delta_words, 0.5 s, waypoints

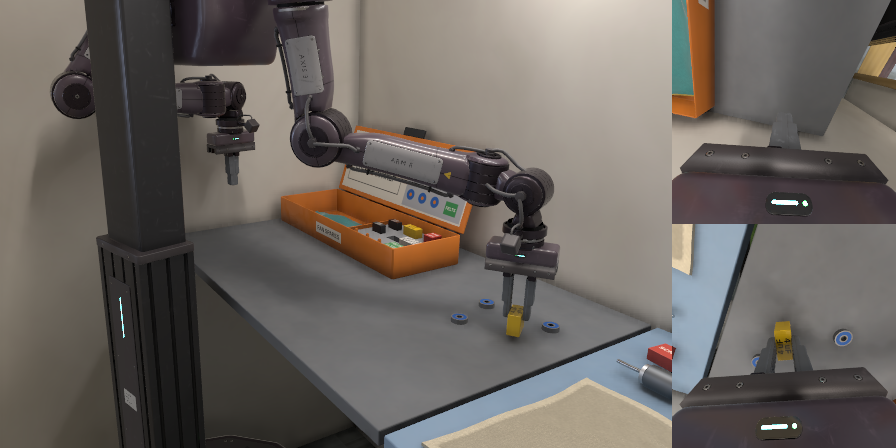R 309 429 934, 1 100 0, -90 0 43, 21. L -258 326 1478, 0 100 0, -76 0 -66, 0. Base. Camera 1278, 0 29 96, 100 -1 0

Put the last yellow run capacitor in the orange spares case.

R left 17 up 66 away 45 tipaway 4 ccw 9 tipright 2 close 4 L right 0 open 3 B500500500
